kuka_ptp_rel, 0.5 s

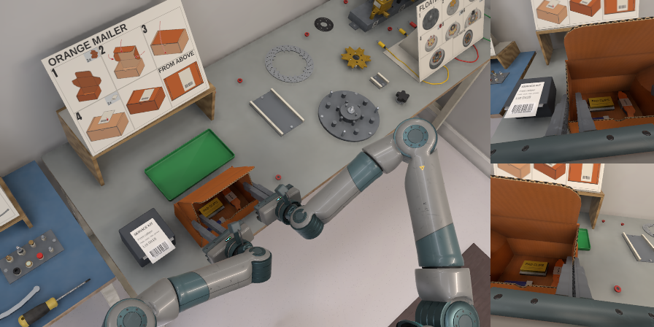R joints 113 35 -126 130 -151 76 117, 679 -171 107, 85 -2 -52, -4 -100 -3, 2. L joints 100 17 -106 121 -144 93 113, 670 16 112, 85 2 -53, 5 -100 3, 16. Torso joints 567. Base. Camera 236 352 1360, 35 -38 -86, -63 -77 9

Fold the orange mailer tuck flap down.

R: PTP_REL {A1 -0.02, A2 0.02, A3 -0.01, A4 -0.07, A5 -0.01, A6 -0.08, A7 -0.03}
R: GRIP(0.0)
L: PTP_REL {A1 10.41, A2 4.21, A3 9.06, A4 -0.48, A5 19.76, A6 -3.22, A7 -11.20}
L: GRIP(9.1)
